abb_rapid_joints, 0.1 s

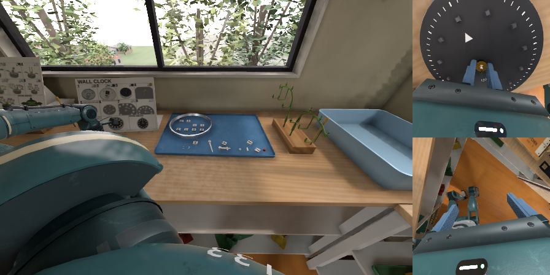R joints 153 58 -115 100 -53 114 -137, 349 -312 403, 0 0 -100, 0 -100 0, 110. L joints 77 126 -101 90 98 -69 -34, 97 679 42, 0 0 -100, 7 -100 0, 24. Torso joints 329. Base. Head 45 38. Camera 90 61 489, 56 56 -62, 71 -71 0
T_ROB_R: MoveAbsJ [152.5,58.1,-114.6,99.8,-53.3,113.9,-137.4], vmax, fine, tool0;
T_ROB_R: g_MoveTo 110.0;
T_ROB_L: MoveAbsJ [77.2,125.7,-101.1,90.1,98.0,-68.8,-34.1], vmax, fine, tool0;
T_ROB_L: g_MoveTo 23.5;
Set_torso [328.9];
Set_base [0.0,0.0,0.0];
Set_head [45.0,38.1];

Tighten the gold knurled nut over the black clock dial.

T_ROB_L: MoveAbsJ [77.3,125.7,-101.1,90.1,97.9,-68.8,-39.1], vmax, fine, tool0;
T_ROB_L: g_MoveTo 12.0;
